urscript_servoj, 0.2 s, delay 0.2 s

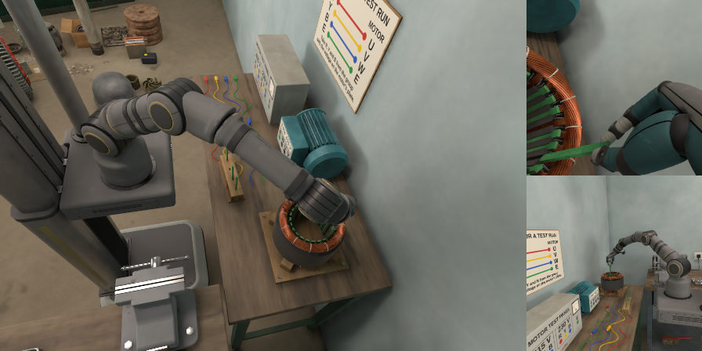R joints 34 44 -13 60 50 60 -93, 557 -311 1043, 13 -16 -98, 89 46 5, 0, tips 13 31 105, 14 49 106, 6 37 59. Torso joints 580. Base. Camera 241 -567 1653, 22 55 -81, 97 -23 11
servoj([0.5982, 0.7743, -0.2323, 1.0507, 0.8796, 1.0487, -1.6276])
rq_move(255)
set_thumb([0.013, 0.031, 0.105])
set_index([0.014, 0.049, 0.106])
set_middle([0.006, 0.037, 0.059])
set_torso([0.580])
set_base([0.000, 0.000, 0.0000])

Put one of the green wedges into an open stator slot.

servoj([0.6161, 0.8243, -0.1902, 1.1331, 0.9216, 0.9451, -1.7339])
set_thumb([0.014, 0.036, 0.104])
set_index([0.014, 0.043, 0.104])
set_middle([0.006, 0.037, 0.060])
set_base([0.000, 0.000, -0.0003])
